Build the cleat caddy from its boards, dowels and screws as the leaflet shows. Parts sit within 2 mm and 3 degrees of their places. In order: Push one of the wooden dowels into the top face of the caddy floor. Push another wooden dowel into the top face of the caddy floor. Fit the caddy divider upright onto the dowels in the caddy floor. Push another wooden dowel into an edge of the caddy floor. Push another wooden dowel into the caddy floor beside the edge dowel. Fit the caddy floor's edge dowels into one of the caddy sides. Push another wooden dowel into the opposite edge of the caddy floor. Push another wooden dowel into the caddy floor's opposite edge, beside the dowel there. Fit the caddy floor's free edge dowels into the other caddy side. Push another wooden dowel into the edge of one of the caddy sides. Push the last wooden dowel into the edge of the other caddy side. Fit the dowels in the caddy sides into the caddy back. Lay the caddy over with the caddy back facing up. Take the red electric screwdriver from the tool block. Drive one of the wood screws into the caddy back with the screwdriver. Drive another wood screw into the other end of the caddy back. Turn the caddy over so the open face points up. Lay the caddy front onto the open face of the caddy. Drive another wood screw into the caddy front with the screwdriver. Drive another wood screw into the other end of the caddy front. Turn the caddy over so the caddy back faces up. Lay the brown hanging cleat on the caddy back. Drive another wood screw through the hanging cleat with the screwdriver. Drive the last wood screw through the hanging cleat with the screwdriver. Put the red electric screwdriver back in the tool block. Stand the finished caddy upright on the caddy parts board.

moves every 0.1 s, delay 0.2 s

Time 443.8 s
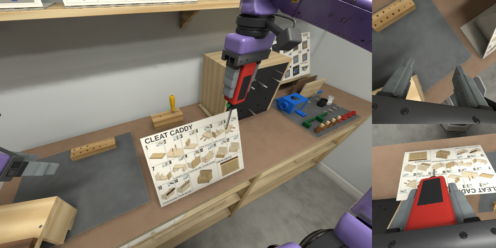C543 R534552335499600500413499451046e595525284 L409586304516587547594501466063e367571208 E485543

hold
hold
B500500502
B500500507
R500499499 B500500516
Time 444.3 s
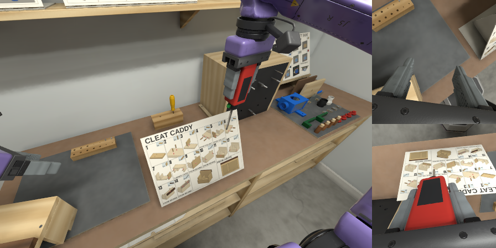C543 R534553335500600500413500451046e595525284 L410586304517587547594500466063e368571208 E485543

B500500526
R498499499 L498500499 B500500535
B500500542
B500500549
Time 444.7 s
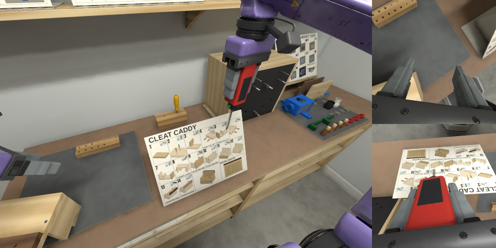C543 R534553335499600500413499451046e595525284 L410586304517587547594500466063e367571208 E485543

L499500499 B500500556
B500500563
R499498499 L499500498 B500500569
B500500574
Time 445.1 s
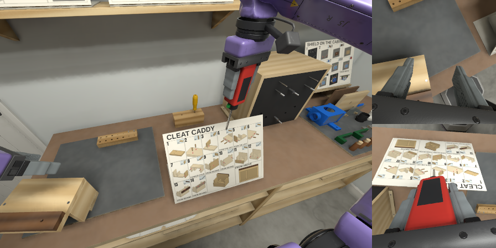C543 R534553335500600500413499451046e594525286 L409586304517587547594500466063e368571205 E485543

B500500579
R499499499 B500500582
B500500584
B500500586
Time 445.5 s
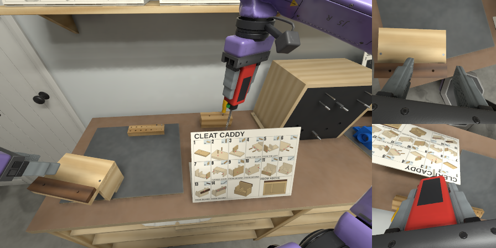C543 R533553335500600500413500451046e593525287 L409586304517587547594500466063e368571203 E485543

B500500587
B500500587
B500500585
B500500583
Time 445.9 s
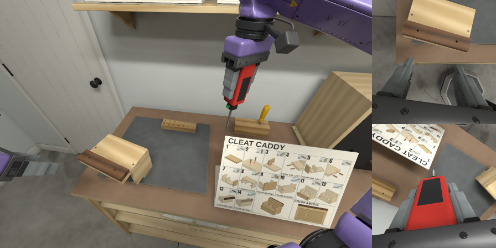C543 R533553335500600500413500451046e593525287 L409586304517587547594500466063e368571203 E485543

B500500581
B500500577
B500500572
B500500566
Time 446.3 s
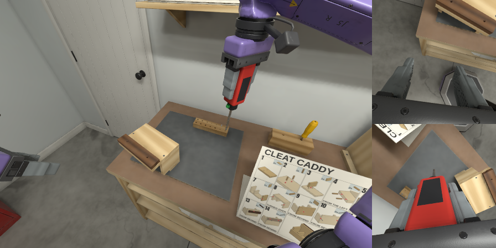C543 R533553335500600500413500451046e593525287 L409586304517587547594500466063e368571204 E485543

B500500561
B500500554
B500500546
R501499500 L501499500 B500500538
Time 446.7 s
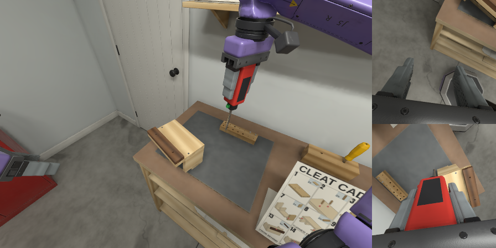C543 R533553335500600500413500451046e594525286 L409586304517587547594500466063e368571205 E485543

R502499500 B500500531
B500500522
L501500501 B500500513
R502499499
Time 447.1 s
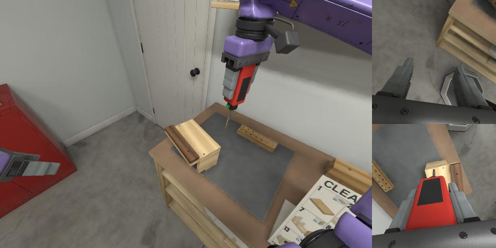C543 R534553335500600500413500451046e595525285 L410586304517587547594500466063e368571207 E485543

hold
L501500500
hold
hold
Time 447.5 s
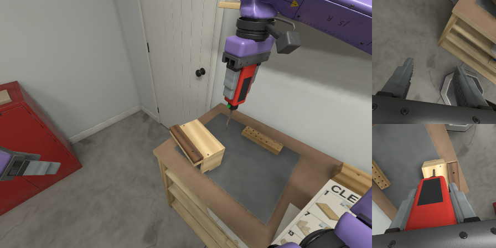C543 R534553335500600500413500451046e596525284 L410586304517587547594500466063e367571208 E485543

hold
R503503496500499500500 L508505502499498501495
R508508493500497500500e513511501 L514510507497495504500
R518514496500496500500e522521504 L506516518496489512500
R529519502500495500500 L491519529497483521500
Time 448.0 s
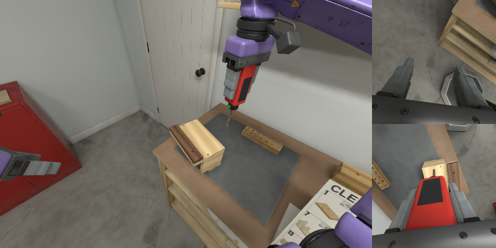C543 R534553334500600500413500451046e597526284 L411587304516587547594500467058e368569209 E485543

R538523510499495500500 L478517540501481530500
R543525515499495500500 L472512547506483535500
R545526518500495500500 L475505551513489536500
R545526520500495500500 L482498552519496536500
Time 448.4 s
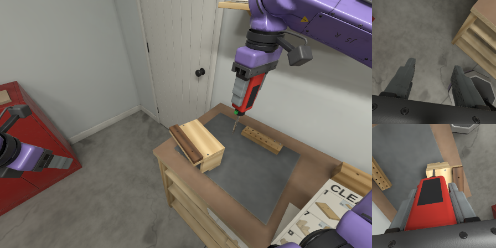C543 R543560335499600500416499446046e606535285 L408593314489589545596521483058e369557222 E485543

R545526521500495500500e523534501 L495494553524503534500
R545526521500495500500 L508491553527509532500
R545527522 L522491553529515529500
R545527523500496499500 L533492550530520525500
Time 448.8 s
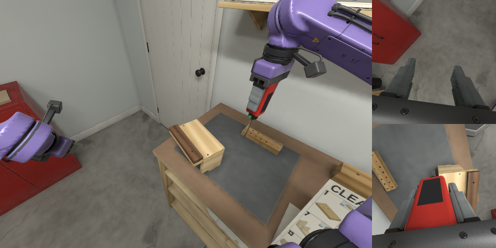C543 R557568341499600500419499441046e613545285 L403593330456568559582558495058e375548235 E485543

R545527524500497499500 L544495546530524522500
R544526524500496500500 L552499541529527520500
R543526525500497500500 L559503535527530518500e511513536
R543527525500497500500 L563507530525532517500
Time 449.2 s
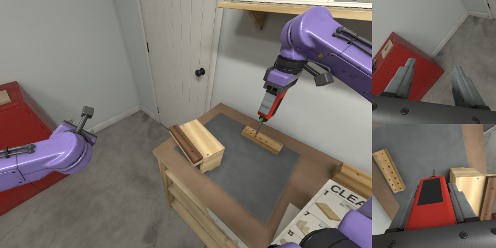C543 R572577349499600499422499438046e617554285 L413591346456532584563578503058e379547247 E485543

R543527526501497500500 L568511524523534516500
R542528525501497500500 L570517519522536515500
R542528526501496499500 L572521512520537515500
R541528526 L572526506517538516500
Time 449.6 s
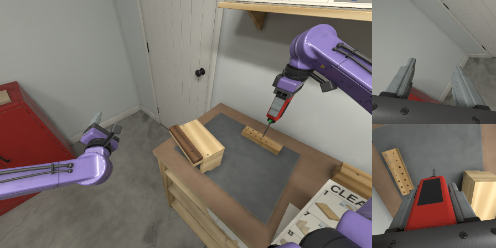C543 R586587357499600499424498435046e619560285 L433593356484501599549587507058e383553258 E485543

R540528526501497499500 L572531499515539516500
R540529527501497500500 L570535493512539517500
R539530527501497500500 L567541487509540518500
R538530527501497500500 L564544483507539519500
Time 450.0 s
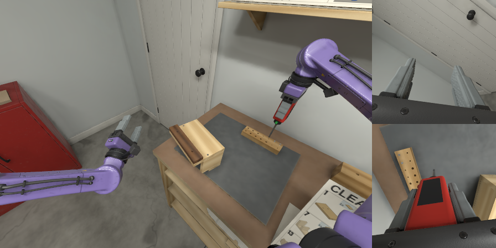C543 R599596365499600499426499433046e619562287 L455601358526483595537593506058e388561267 E485543

R535529525 L559549479505539520500
R532527524501498499500 L554551477503538521500
R527524521 L547550481501534520500
R523521518 L539545488500528518500
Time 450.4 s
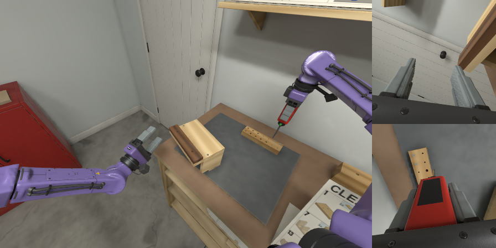C543 R611606373498600499428498431046e616563291 L476615353565485574519598502058e394565274 E485543

R515518514 L533531499500519513500
R509515509 L529517507
R504509505 L520507508
hold
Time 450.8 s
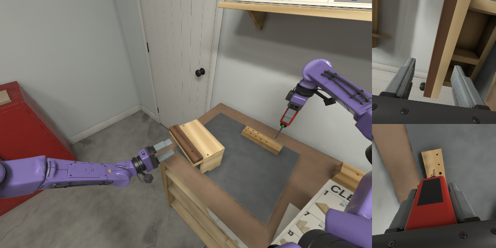C543 R619614378499600499429499430046e613564295 L489628350585498552502600500058e405566281 E485543

hold
hold
hold
hold
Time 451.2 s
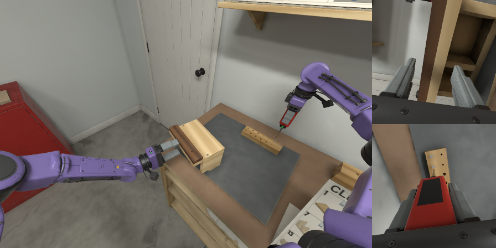C543 R619616379499600500429499430046e613564296 L493629352587500550500600500058e407566283 E485543

hold
hold
R498498500
L498500499
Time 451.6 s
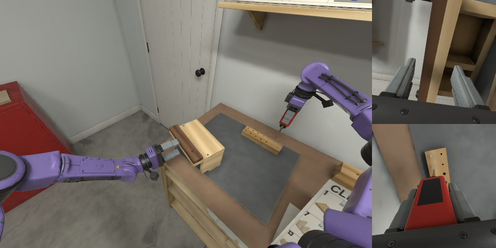C543 R619616379499600500429499430046e613564296 L493629352586500550500600500058e407566283 E485543

hold
hold
hold
L511499506
